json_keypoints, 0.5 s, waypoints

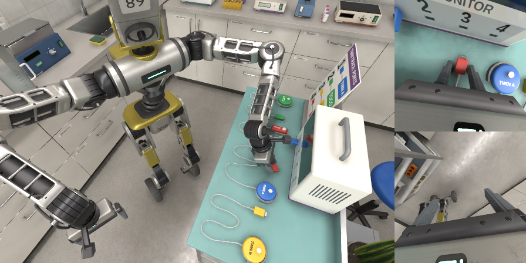R 401 -385 82, 0 0 -100, 0 -100 0, 110. L 552 214 17, 43 26 -86, 51 -86 0, 37. Base. Camera 688 -234 731, -50 35 -79, 60 80 -2
{"right": {"points": [400.8, -385.4, 201.7, 400.7, -320.3, 81.8, 400.8, -450.3, 81.7]}, "left": {"points": [500.4, 182.6, 120.8, 566.9, 189.2, 17.0, 537.3, 238.4, 17.1]}, "base": [0.0, 0.0, 0.000]}

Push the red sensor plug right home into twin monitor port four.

{"left": {"points": [500.6, 182.8, 136.8, 557.3, 205.3, 33.0, 547.0, 222.5, 33.0]}, "base": [0.2, 0.1, 0.000]}
